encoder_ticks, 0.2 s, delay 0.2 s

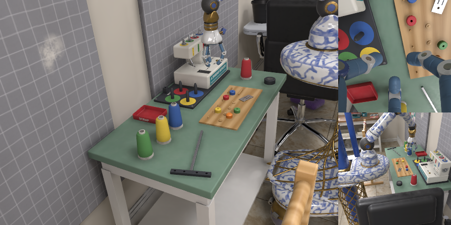R joints -7 40 30 99 -26 48 -90, 486 231 940, 0 0 -100, -75 66 0, 38, tips 0 -27 146, 23 14 146, -23 13 147. Torso joints 586. Base. Camera -97 1457 1470, 49 -71 -50, -85 -52 -10
1974,2507,2389,3169,1755,2594,1020,38,0,-27,146,23,14,146,-23,13,147,586,0,0,2048

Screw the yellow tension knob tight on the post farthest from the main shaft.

1881,2580,2394,3189,1673,2525,991,38,0,-28,146,23,14,146,-23,13,146,586,0,0,2048
